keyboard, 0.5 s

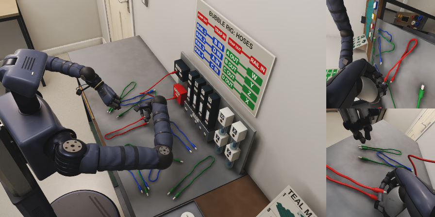R -101 1114 1031, -13 99 -6, -42 0 91, 1, tips 18 34 106, 19 56 108, 7 44 64, -10 42 57, -22 41 52. L -228 1034 1049, 59 78 23, -36 0 93, 1, tips 16 -35 123, 16 -58 123, 6 -43 72, -10 -40 65, -21 -39 59. Base. Camera 1157, 0 71 71, 100 0 0

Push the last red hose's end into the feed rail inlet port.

R> d3 r9 s25 x1 thumb 1 1 0 index 0 -1 0 middle 0 1 -2 ring 0 0 -1 little 0 1 -1 L> d61 f18 s45 i3 q3 l6 z10 thumb -1 16 6 index -3 -16 6 middle 0 0 4 ring 0 0 3 little 0 0 2
